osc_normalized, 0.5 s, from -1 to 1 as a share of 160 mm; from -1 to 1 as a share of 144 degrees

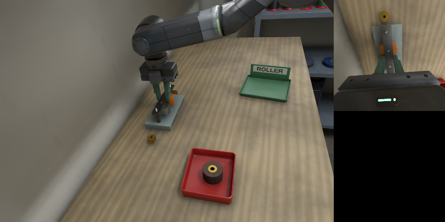R 767 23 75, 0 0 -100, -100 -4 0, 23. Base. Camera 461 625 526, 36 -71 -61, -93 -35 -14

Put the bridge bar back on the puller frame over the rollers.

[0.000, -0.001, -0.003, 0.000, -0.002, 0.000, 0.23, 0.000, 0.000, 0.000]
